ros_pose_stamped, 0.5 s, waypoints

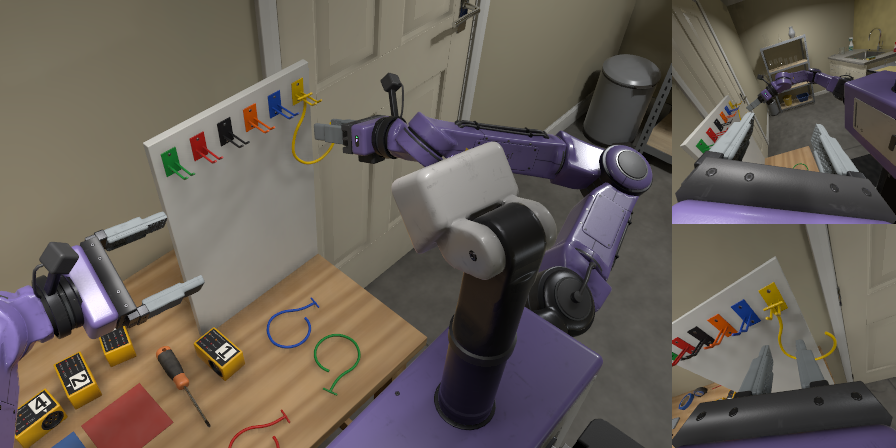R 557 -282 436, 94 9 -33, -1 -96 -29, 34. L 402 135 566, -9 -98 -15, -89 15 -44, 80. Camera -85 349 1126, 49 -49 -72, -72 -70 -1
right_pose: {position: {x: 0.5567, y: -0.2822, z: 0.4361}, orientation: {x: -0.811, y: 0.088, z: -0.566, w: 0.118}}
right_gripper: {position: 0.0337}
left_pose: {position: {x: 0.4018, y: 0.1350, z: 0.5657}, orientation: {x: 0.369, y: -0.663, z: 0.536, w: 0.370}}
left_gripper: {position: 0.0800}

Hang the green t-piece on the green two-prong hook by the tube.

right_pose: {position: {x: 0.5571, y: -0.2820, z: 0.4359}, orientation: {x: -0.811, y: 0.088, z: -0.566, w: 0.118}}
left_pose: {position: {x: 0.3933, y: 0.0876, z: 0.4745}, orientation: {x: 0.172, y: -0.782, z: 0.524, w: 0.291}}
left_gripper: {position: 0.0714}
